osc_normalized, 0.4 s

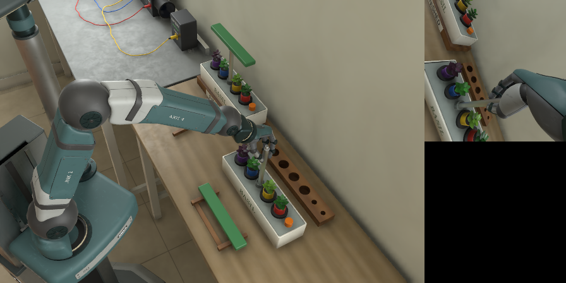R 361 499 214, 32 -4 -95, 14 99 1, 8, tips 13 34 124, 21 57 125, 4 58 125. Base. Camera 661 -203 1154, -37 54 -76, 82 57 0

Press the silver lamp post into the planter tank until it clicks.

[0.000, 0.004, 0.081, 0.000, 0.000, 0.000, 1.00, 0.000, 0.000, 0.000, 0.000, 0.000, 0.000, 0.000, 0.000, 0.000, 0.000, 0.000, 0.000]
